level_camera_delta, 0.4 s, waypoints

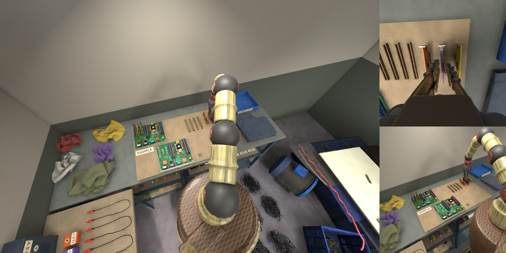R 198 960 821, 0 100 0, 95 0 31, 19. Base. Camera 1045, 0 81 58, 100 0 0

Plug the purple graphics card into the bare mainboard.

R500509500500500500500
